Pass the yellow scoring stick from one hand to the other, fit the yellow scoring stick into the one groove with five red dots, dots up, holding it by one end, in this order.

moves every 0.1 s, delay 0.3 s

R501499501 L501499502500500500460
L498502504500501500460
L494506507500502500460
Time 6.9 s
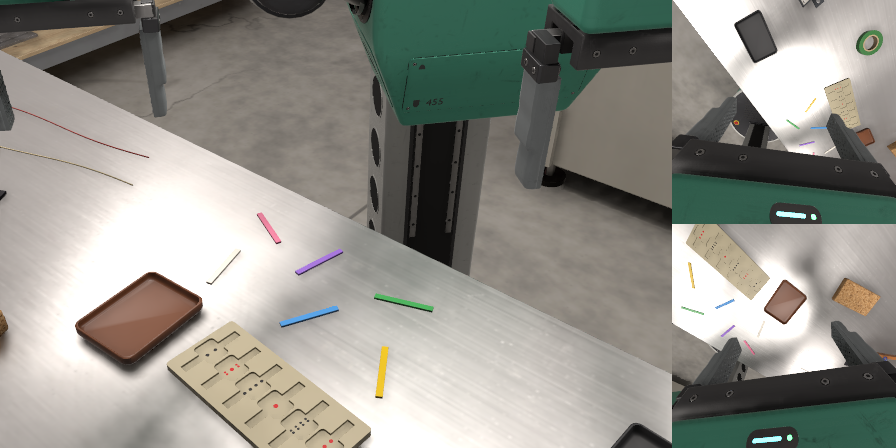C538 R448575383500600500402500482110e399521462 L543567348500600500402500483110e621527399

L487514513500503500465
L480522520500504500500
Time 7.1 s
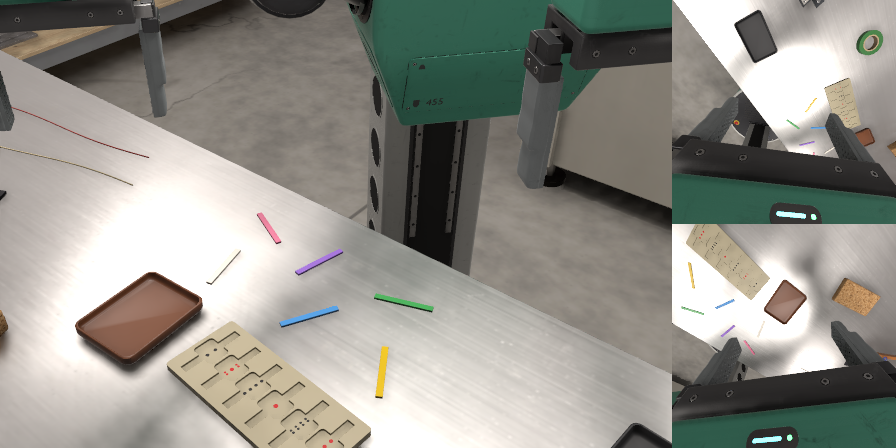C538 R449575383500600500402500482110e399521462 L542568349500600500401501484074e621527399

L475529525500505500500
L473532526500506500500e489511494
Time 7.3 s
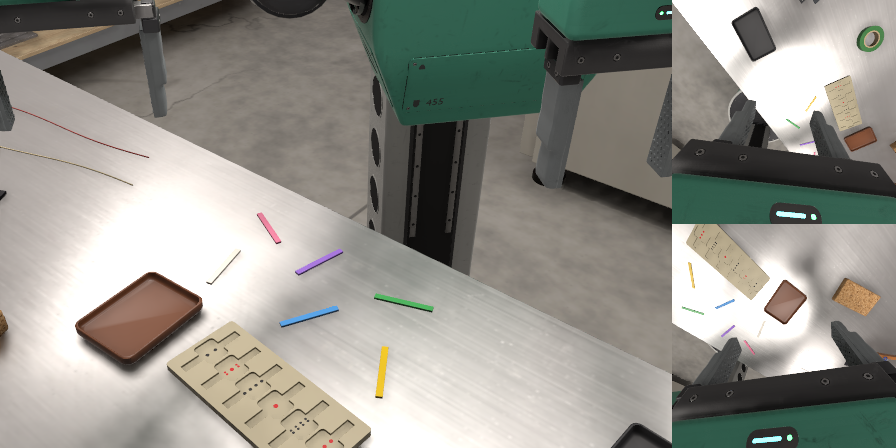C538 R449575383500600500402500482110e399521462 L540570351501600500401501485050e620528398

L473534526500506501500e487511494
L474535525500505501500
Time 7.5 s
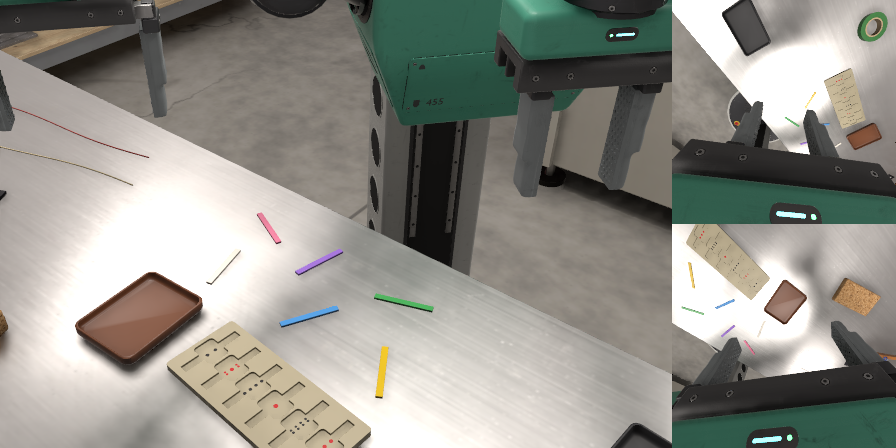C538 R448575383500600500402500482110e399521462 L535577356501600500401501489050e618530397

L476537524500505500500
L477538523500505500500
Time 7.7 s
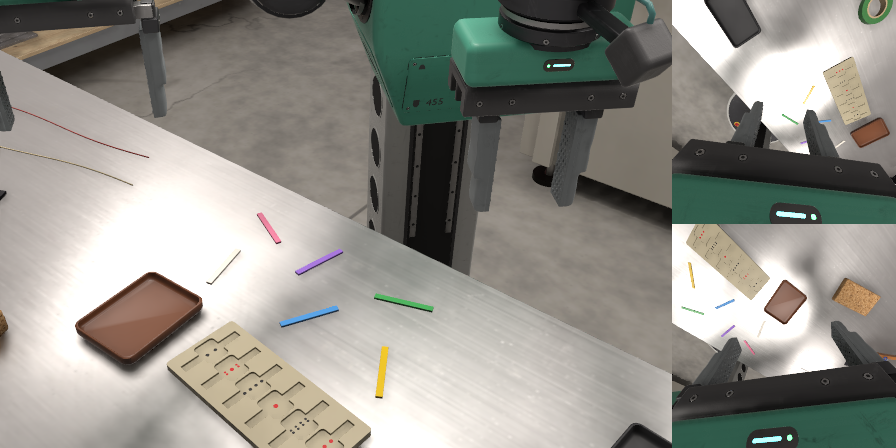C538 R448575383500600500402500482110e399521462 L529584361501600500400501493050e616532396

L478540522500506501500
L480541519499506501500e484519493
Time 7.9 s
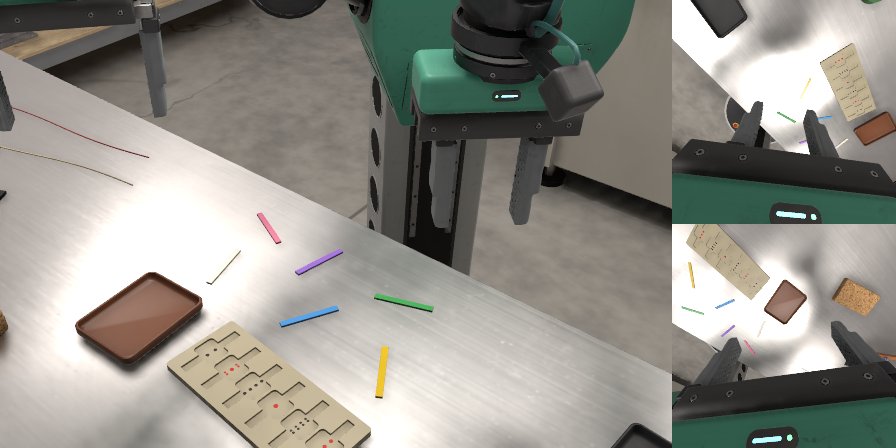C538 R449575383500600500402500482110e399521462 L524592366501600500400501497050e613536394

L483543517500505500500e483518494
L486545515500505500500e484521494
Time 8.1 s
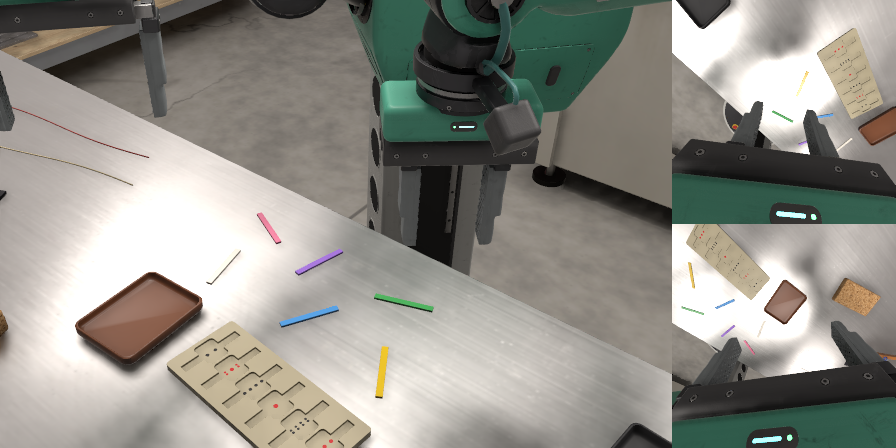C538 R448575383500600500402500482110e399521462 L517603372500600500400500503050e609540393

L490542512500506501500e488524494
L494537507500506501500e490522495
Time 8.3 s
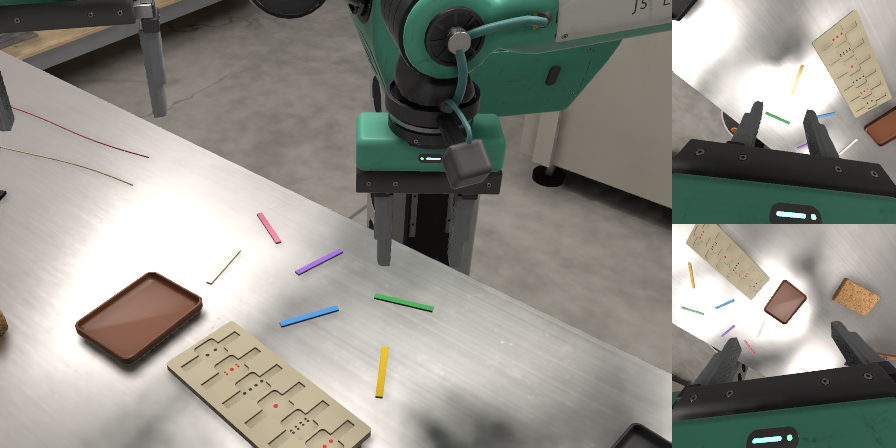C538 R448575383500600500402500482110e399521462 L514613375501600500400501506050e606543391

L497527504500504500500
L499517502499503500500
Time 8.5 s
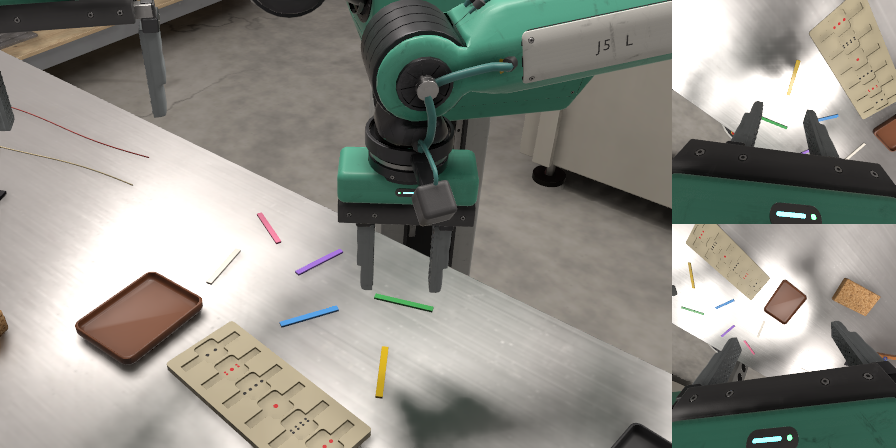C538 R448575383500600500402500482110e399521462 L512620377500600500400500510050e603548390

L500509502
L501502501500501501500
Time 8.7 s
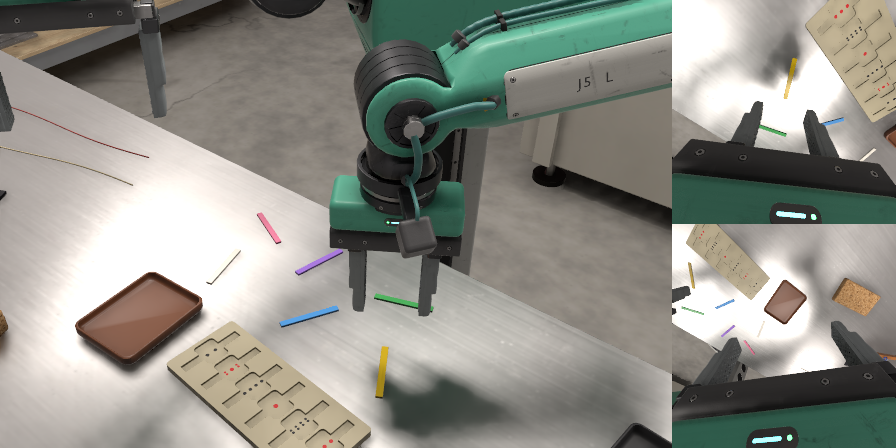C538 R449575383500600500402500482110e399521462 L511626378500600500401500513050e602552389

L501499501
L501499501500500500500
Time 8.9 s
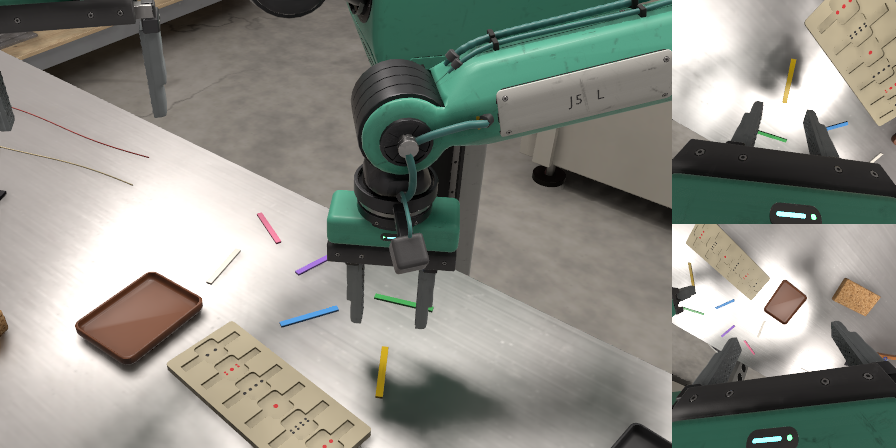C538 R448575383500600500402500482110e399521462 L511629378500600500401500515050e602553389

L501499501500500500472
L500501501
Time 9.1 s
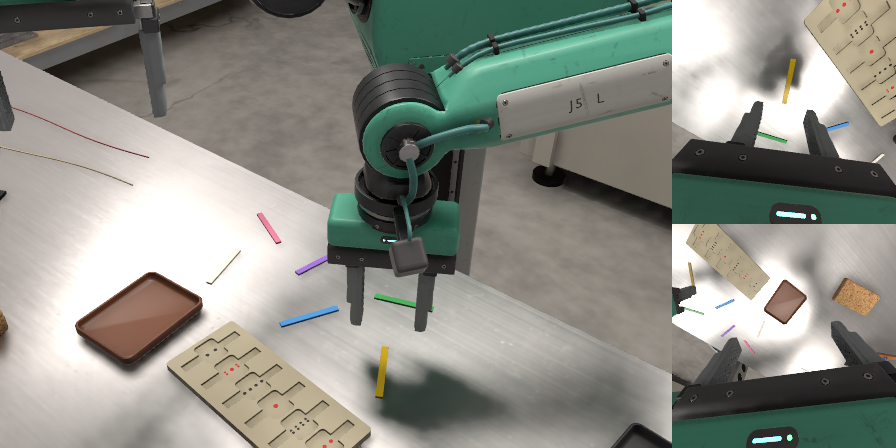C538 R449575383500600500402500482110e399521462 L511629378500600500401500515050e602553389

L500504501
L500510502
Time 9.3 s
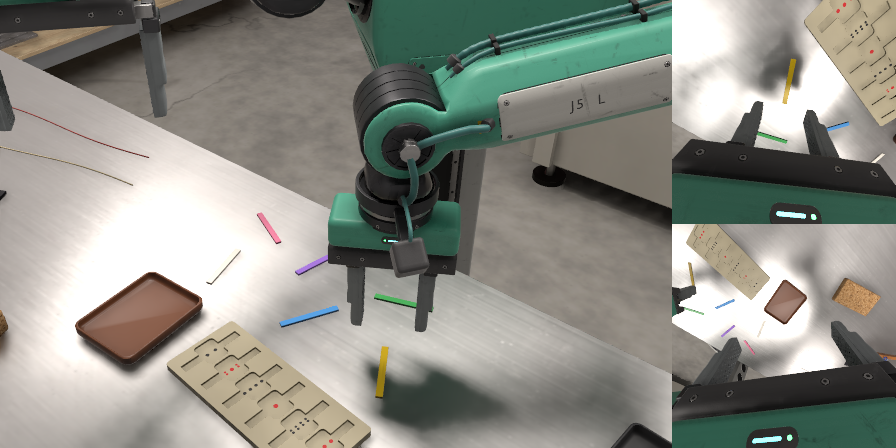C538 R448575383500600500402500482110e399521462 L511629378500600500401500515047e602553389

L500516501
L500519501
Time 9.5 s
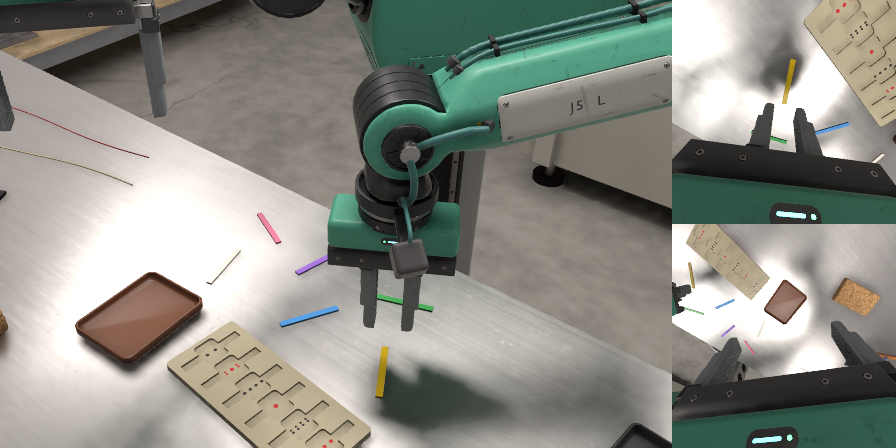C538 R448575383500600500402500482110e399521462 L511630378500600500401500515022e602554389

L500519501
L500515501499501499500
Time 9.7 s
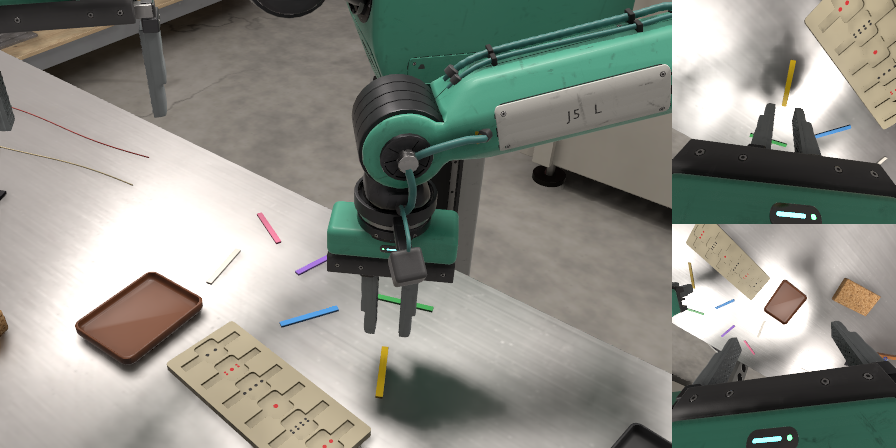C538 R448575383500600500402500482110e399521462 L511635378500600500401500515022e601556389

L501509501e494503500
L501504501500500500500e496501500
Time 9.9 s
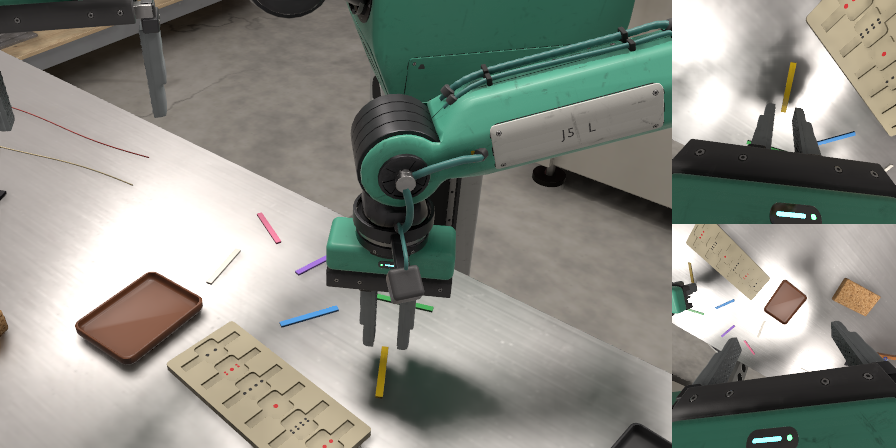C538 R448575383500600500402500482110e399521462 L510639378500600500401500515022e601559388

hold
hold
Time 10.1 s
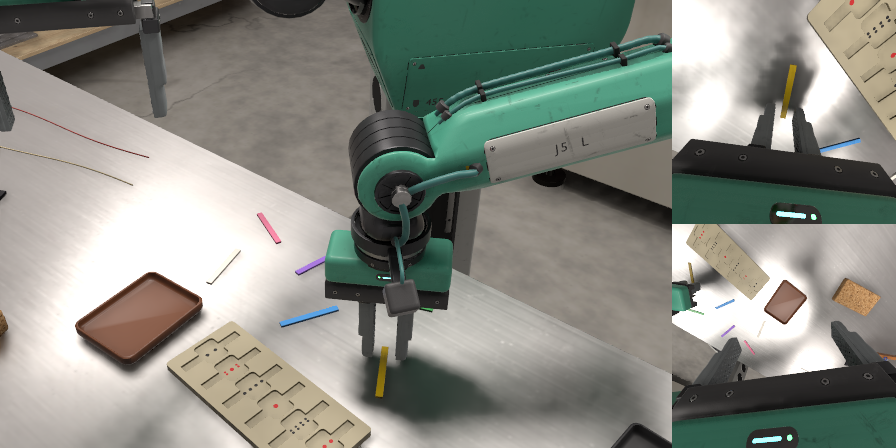C538 R448575383500600500402500482110e399521462 L511641378501600500401501516022e600559388

hold
hold
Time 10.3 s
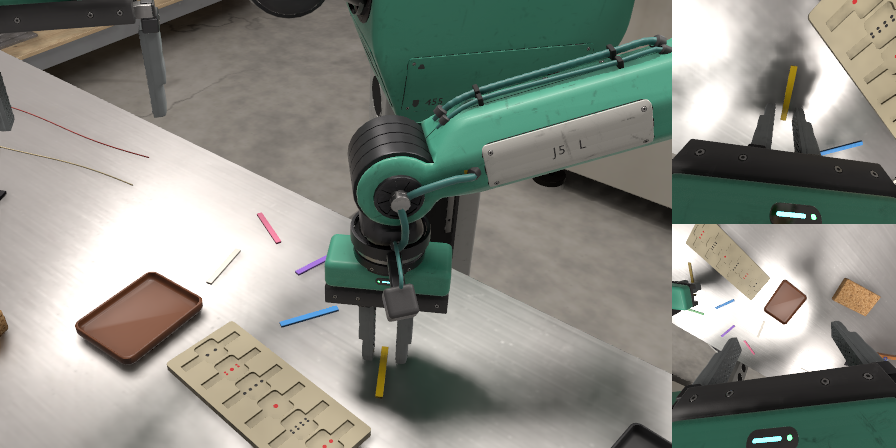C538 R449575383500600500402500482110e399521462 L511641378500600500401500515022e600559388

L501499502
L502498502
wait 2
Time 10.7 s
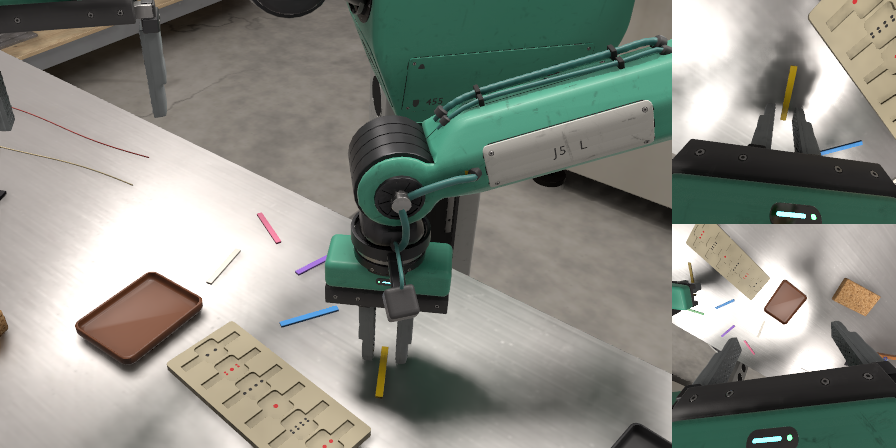C538 R448575383500600500402500482110e399521462 L511641378500600500401500515022e600559388

L500499502500500500478
hold
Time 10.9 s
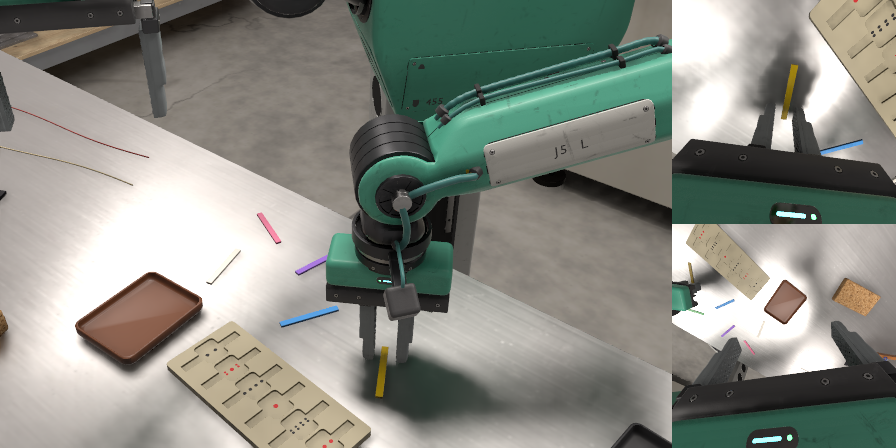C538 R448575383500600500402500482110e399521462 L511640378500600500401500515022e600559388

L501499501
hold
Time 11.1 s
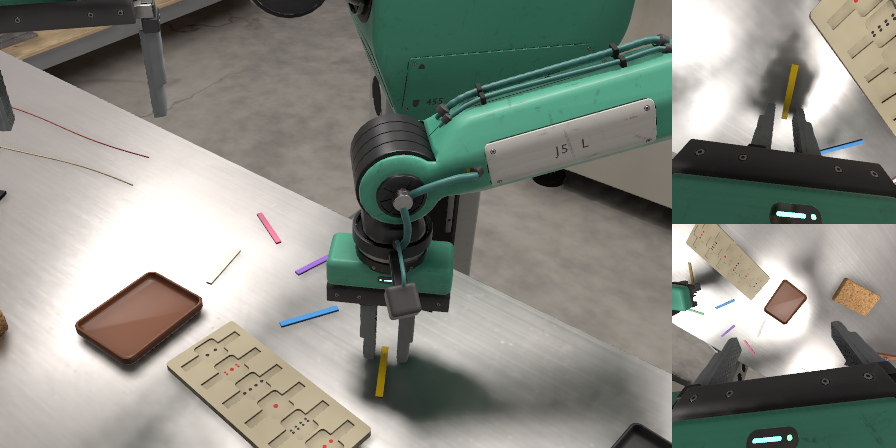C538 R448575383500600500402500482110e399521462 L511640378500600500401500515012e600559388

hold
R503499501499501498500 L500498501
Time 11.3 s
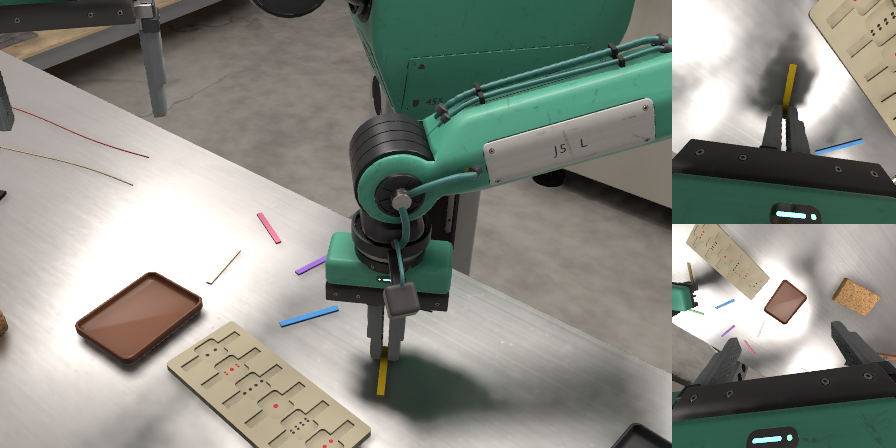C538 R448575383500600500402500482110e399521462 L511640378500600500401500515006e600559388

R505499500498503496500 L500495501500500501500
R510500498496504492500 L500490502501500504500
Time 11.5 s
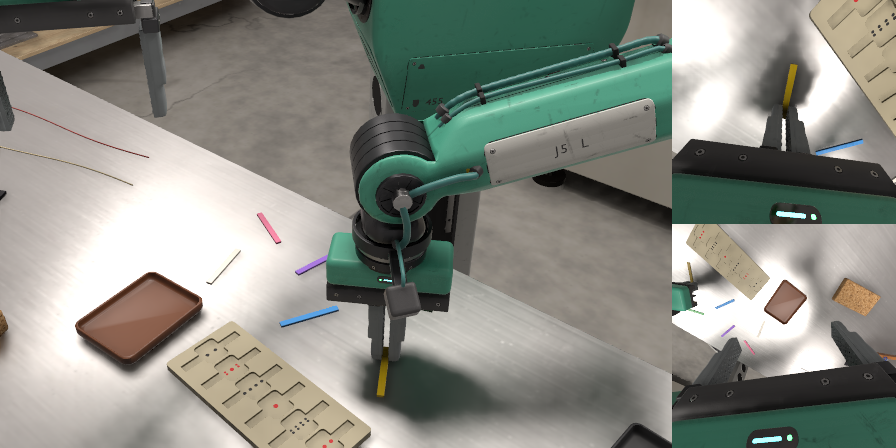C538 R449575383500600500402500482110e399521462 L511640378500600500401500515006e600559388

R516501496495506489500 L499485502504501509500
R522502495495507487500 L499480502506502513500
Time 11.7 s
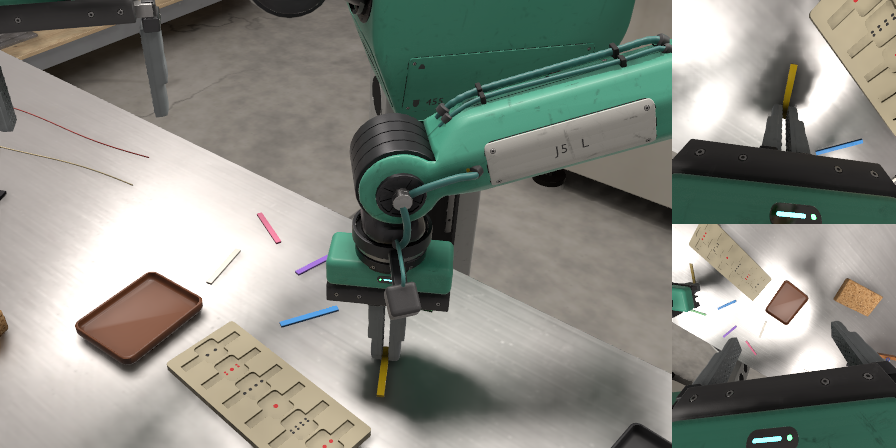C538 R450575382505600498401504485110e398522462 L510639378499600500401499516006e600559388

R525502493495508486500 L498476502507502516500
R526502492495507486500 L498474502508502517500
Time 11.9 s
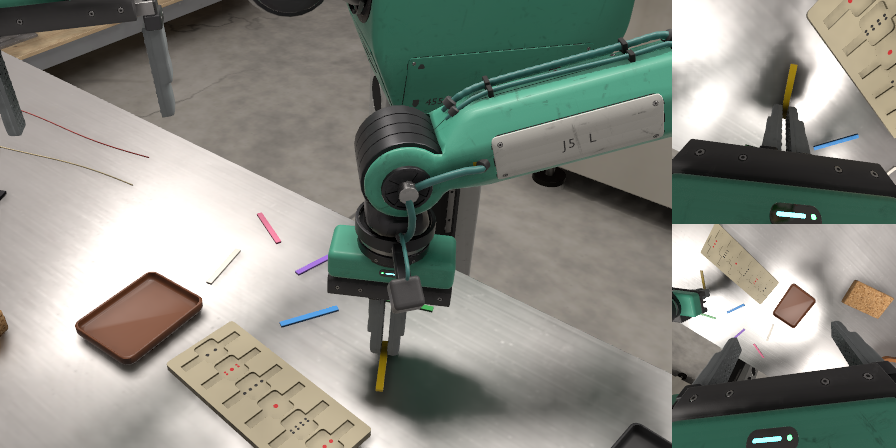C538 R452575382511599495401510488110e396525463 L510637378494600503401494516006e604559388

R526502492495507486500 L498473501508502517500e529513501
R526503493495507485500 L499473501507502517500
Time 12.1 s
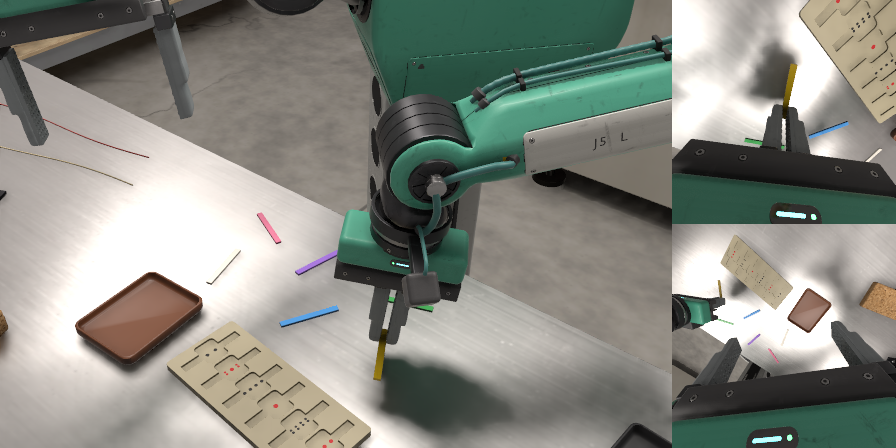C538 R457576380521597491402520493110e395529462 L510632379483598508403482517006e610562388

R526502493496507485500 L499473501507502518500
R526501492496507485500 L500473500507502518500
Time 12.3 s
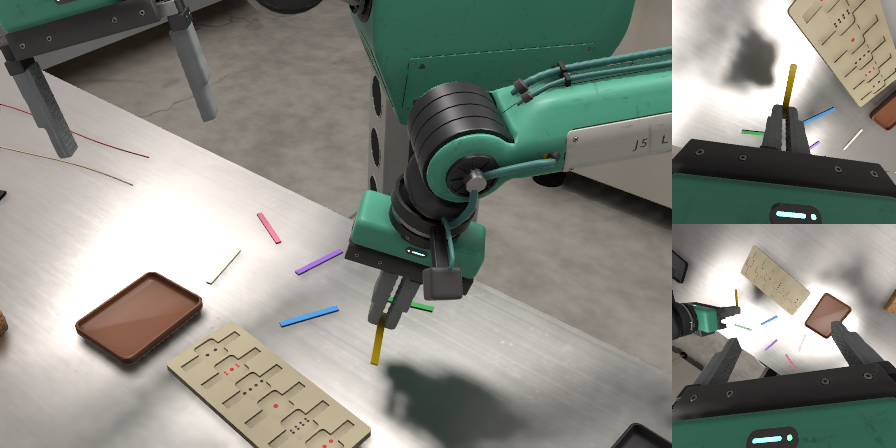C538 R463577378530594486405530497110e393533462 L509626379471595514406469517006e617564388

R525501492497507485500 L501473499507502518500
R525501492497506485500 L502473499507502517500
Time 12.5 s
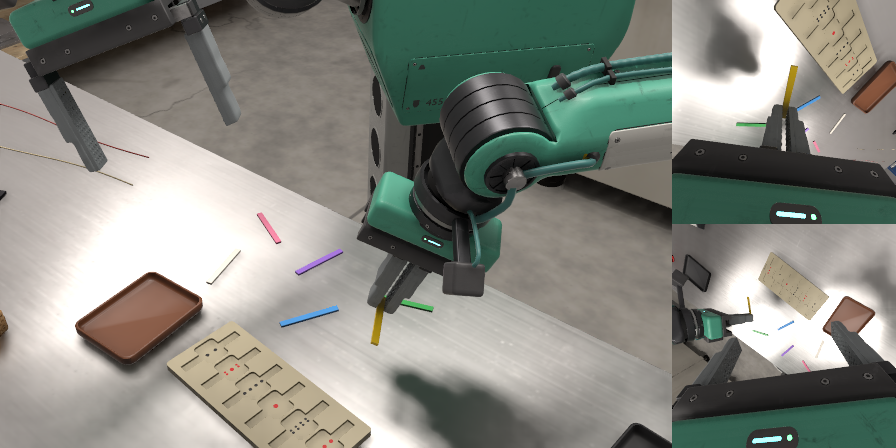C538 R468577376539590481409540501110e391537461 L509621379459589519412456516006e623568388

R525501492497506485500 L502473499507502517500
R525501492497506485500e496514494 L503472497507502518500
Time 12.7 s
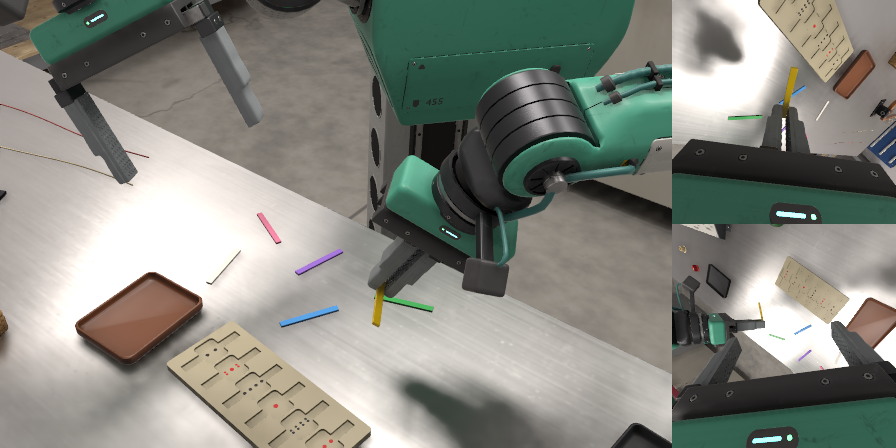C538 R473578374548585477414550505110e390541460 L509615378448582525418444515006e628573389

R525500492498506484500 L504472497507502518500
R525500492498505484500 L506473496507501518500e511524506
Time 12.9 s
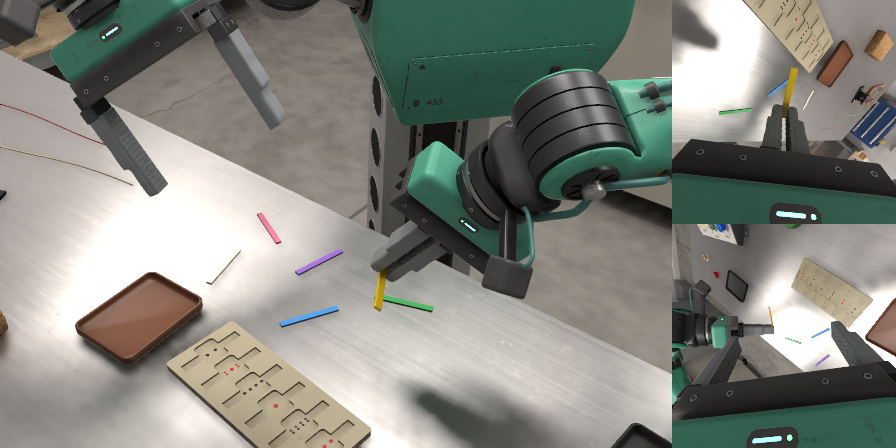C538 R479578372556578473420560507110e389544458 L509609377439574530426434513006e631578390

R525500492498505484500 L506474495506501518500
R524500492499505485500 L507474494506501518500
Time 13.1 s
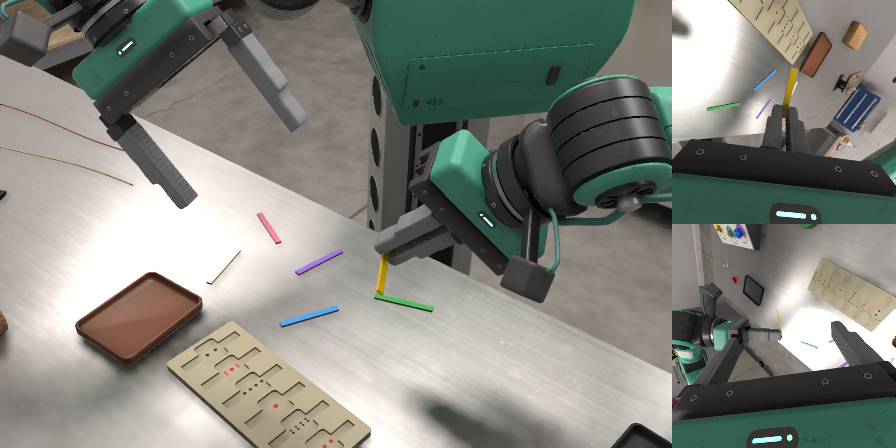C538 R485579369565569468430571510110e388547457 L510602376429561535438422509006e634583391

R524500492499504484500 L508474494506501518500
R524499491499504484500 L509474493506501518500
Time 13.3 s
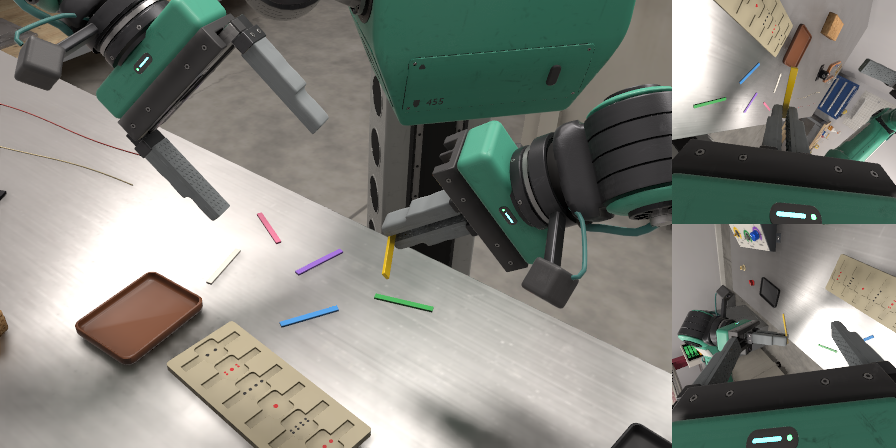C538 R490579367571561465439579512110e388551455 L511596375422549538449414506006e637588393

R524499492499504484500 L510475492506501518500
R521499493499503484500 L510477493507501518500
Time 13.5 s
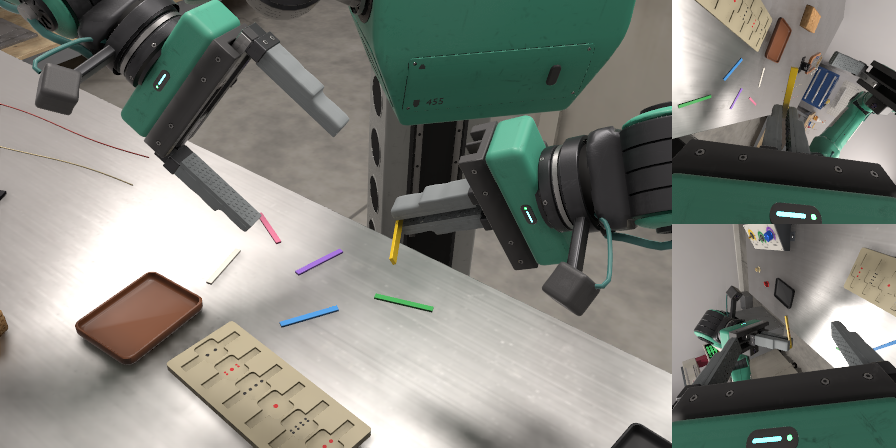C538 R495579365577552463449585513110e387555452 L513591373416537541461408502006e638594394

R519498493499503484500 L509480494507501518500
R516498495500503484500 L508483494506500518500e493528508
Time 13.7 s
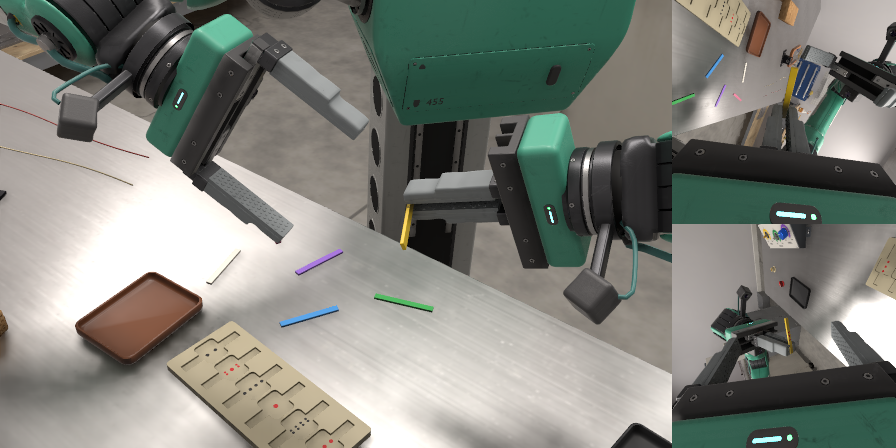C538 R500579363582542460460591514110e387561448 L515586371413523543473404498006e638600396

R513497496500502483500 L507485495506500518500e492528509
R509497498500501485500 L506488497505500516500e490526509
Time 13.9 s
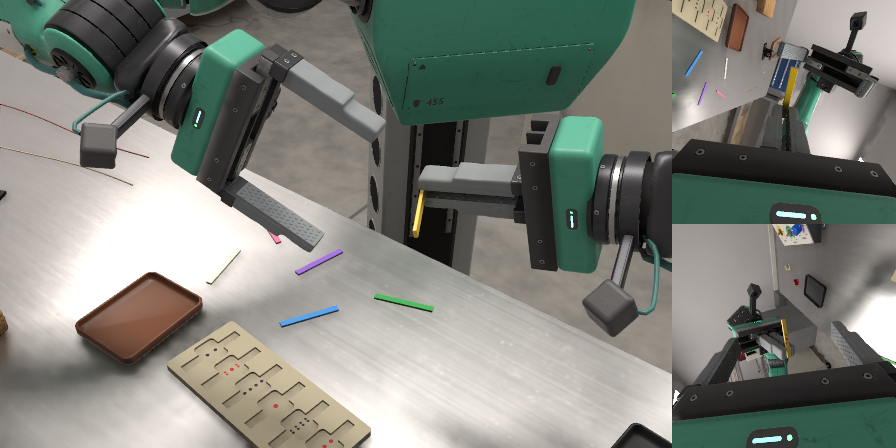C538 R503579361584535459468594514110e387566446 L516583370411513544483402494006e637606398

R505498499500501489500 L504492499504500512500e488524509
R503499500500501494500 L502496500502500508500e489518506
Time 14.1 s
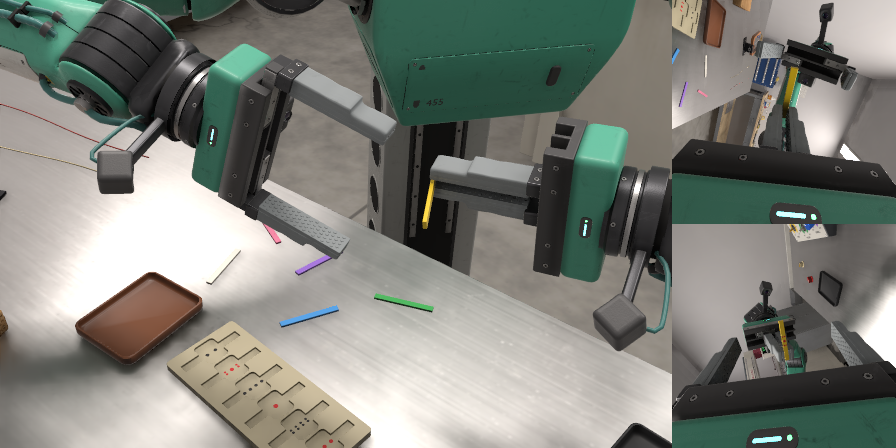C538 R506578360587524458481597515110e387570444 L518579368410499544496401489006e636612400

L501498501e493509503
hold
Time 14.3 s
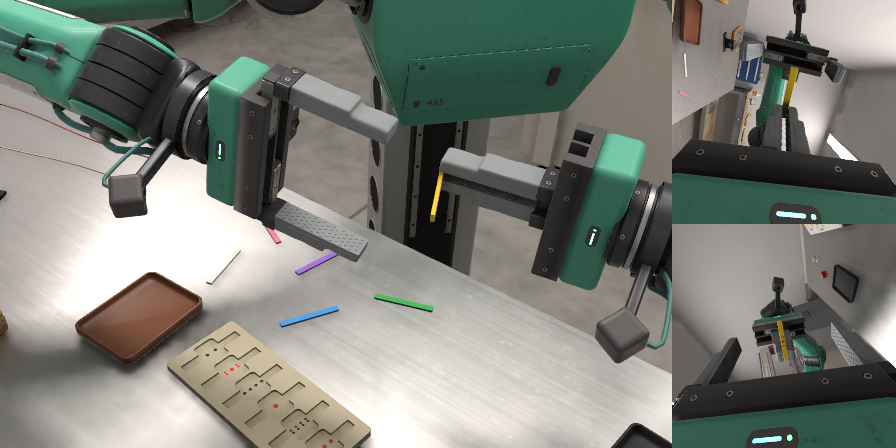C538 R507578360589516457490598515110e387571444 L519578368411489544505401486006e633617401

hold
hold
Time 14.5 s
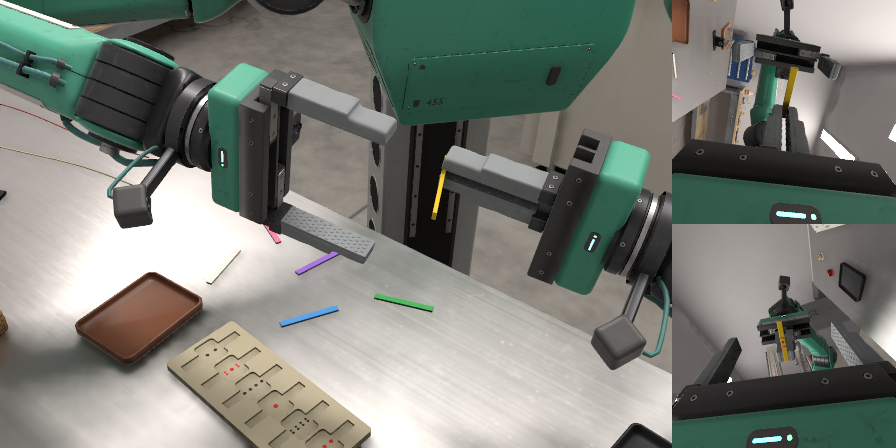C538 R507578359589514457492598515110e387572443 L519578367411486543508401485006e632619402

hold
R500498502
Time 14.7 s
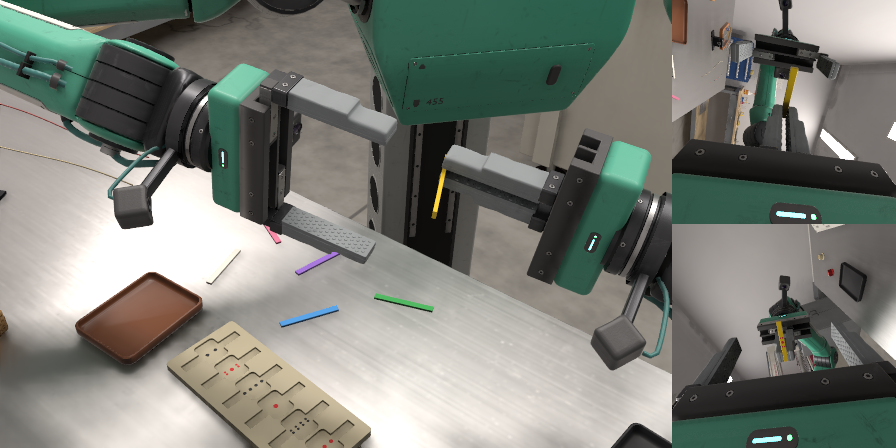C538 R507578359589514457492598515110e387571443 L519578368411486544508401485006e632619402

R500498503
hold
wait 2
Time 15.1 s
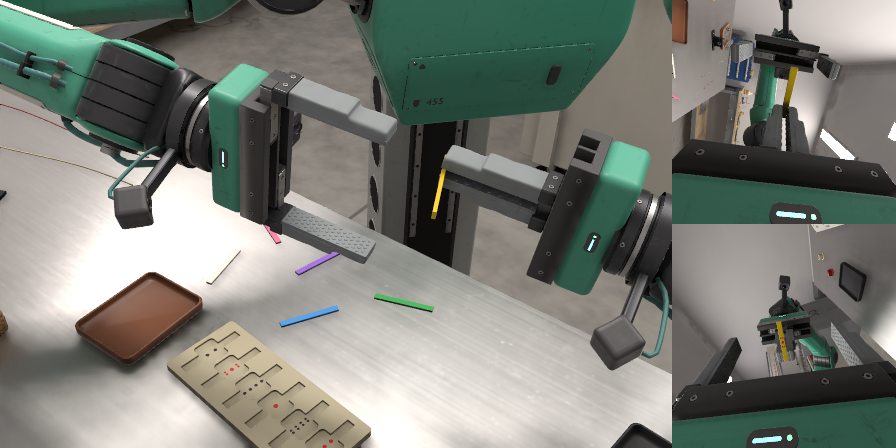C538 R507578360589514457492598515110e387571444 L519578367411486544508401485006e632619402

R506498500500495499460
R512498497500490498460
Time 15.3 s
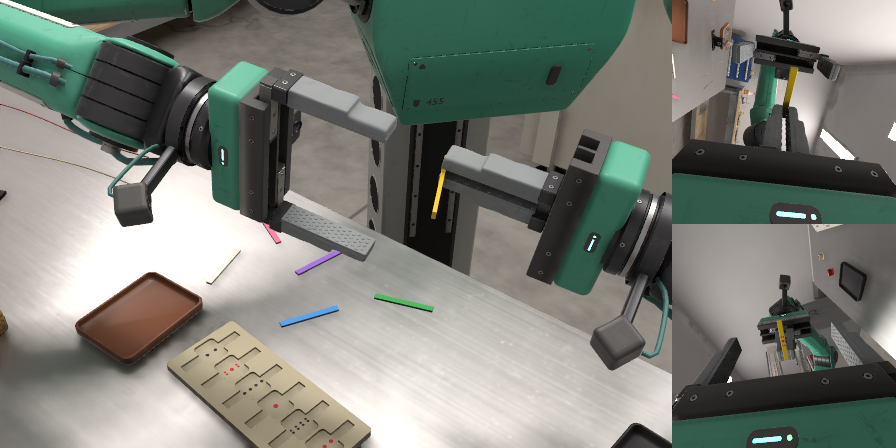C538 R507578360589514457491598515110e387571444 L519578368411486544508401486006e632619402

R518499493501486497460
R522499492501484497460
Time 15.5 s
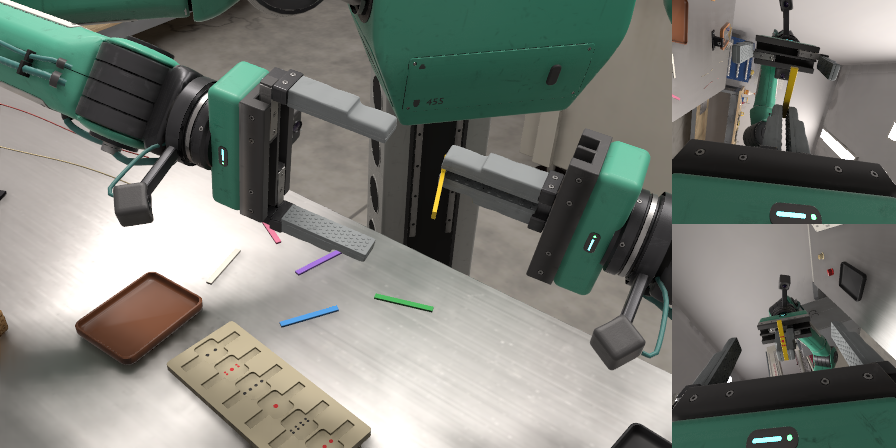C538 R508577360590514459492599515102e388574442 L519577368411486544508401486006e632619402

R520499494500488498460
R514499498500495499479
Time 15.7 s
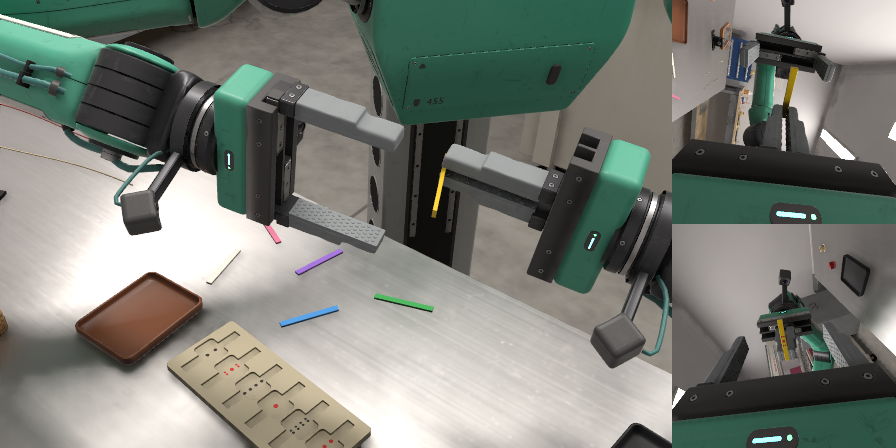C538 R510577359593513466492599515070e391587436 L519578368411486543508401486006e632619402

R507499501 L502498503500500500500
hold
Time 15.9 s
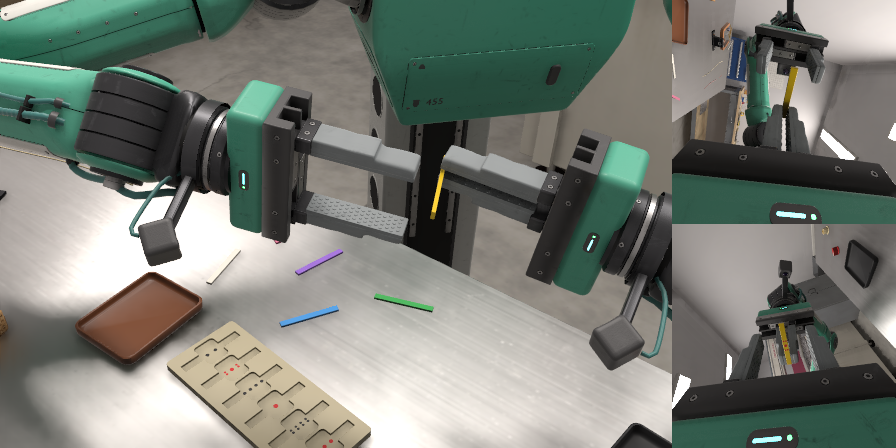C538 R514577356597511477493599514031e395597428 L519578367411486544508401485006e632619402

hold
R501499501
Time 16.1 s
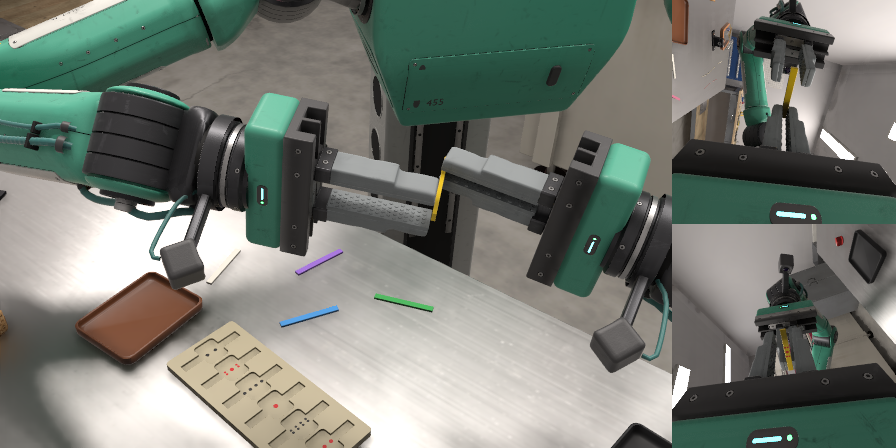C538 R517578356597510479493599514020e396598427 L519578367411486544508401485006e632619402

hold
R501499502499500500480
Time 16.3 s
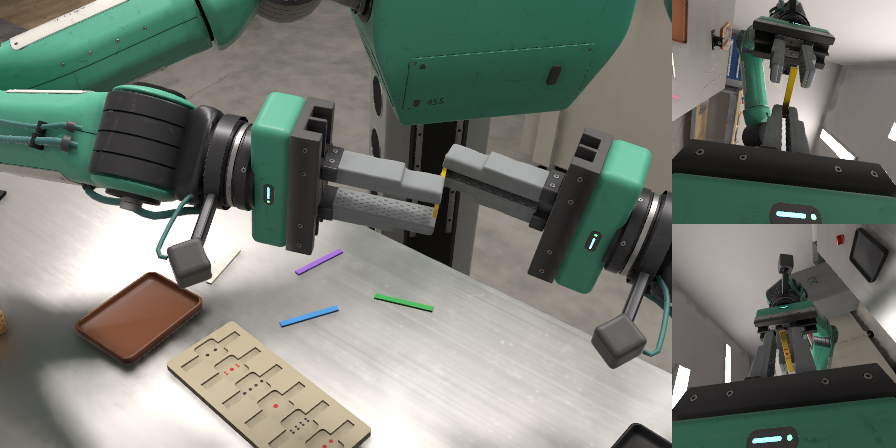C538 R517577356597510479493599514020e396598427 L519577368411486544508401485006e632619402

hold
R501499501500500500500
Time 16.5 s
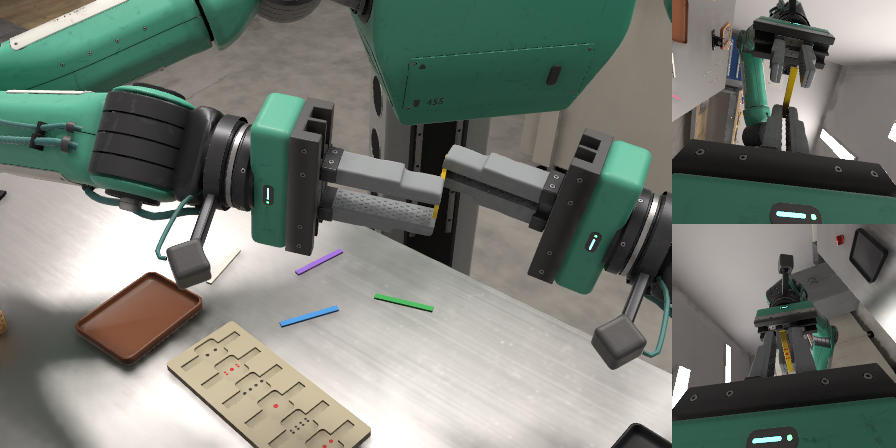C538 R517578356597510479493599515020e397598427 L519578367411486544508401485006e632619402

R501499501
hold
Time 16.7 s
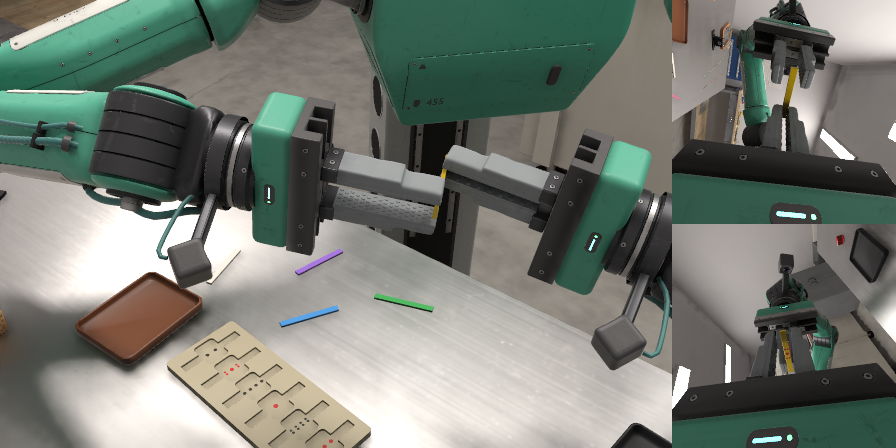C538 R517578356597510479493599514006e396598427 L519578368411486544508401485006e632619402

hold
L501499502500500500522
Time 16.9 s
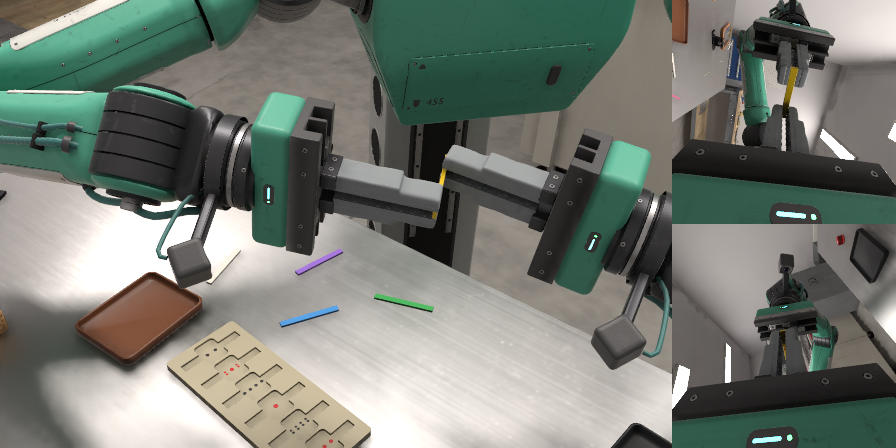C538 R517578356597510479493599514006e397598427 L519578367411486543508401485006e632619402

hold
hold
hold
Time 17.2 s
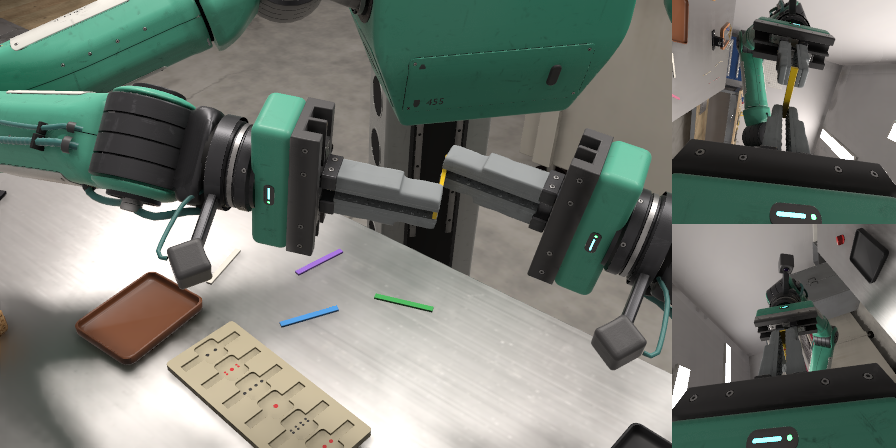C538 R517578356597510479493599514006e397598427 L519577368411486543508401485009e632619402

R498499502500500501500 L504499499
R495500503501500502500 L510500497
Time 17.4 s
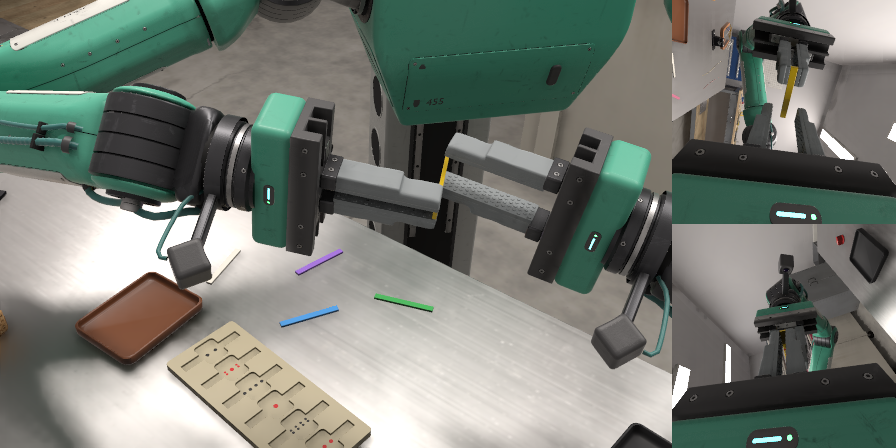C538 R517578356597510479493599514006e397598427 L519577368411486543508401485028e632619402

R489504504503500506500 L521500492
R482509506506501511500 L534500486
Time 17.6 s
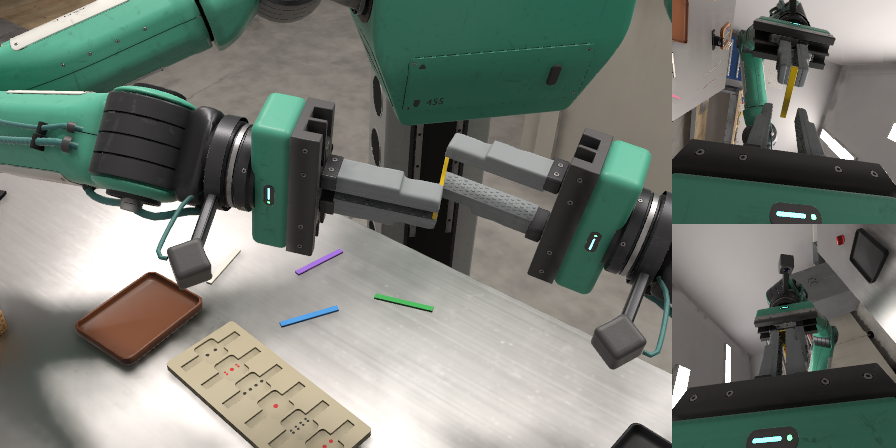C538 R516578356597511479492599514006e396598427 L519578367411486544508401485028e632619402

R476514507508501515500 L541499483e509504505
R474518508509502517500 L539498483e506504504
